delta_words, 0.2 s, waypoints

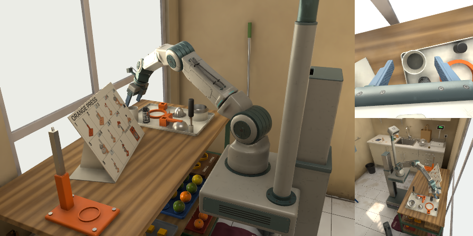R -244 586 1563, -37 90 23, 54 1 84, 82. Base. Camera 702, -1 40 92, 100 1 0

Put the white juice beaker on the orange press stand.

R left 6 down 36 away 5 B500500500
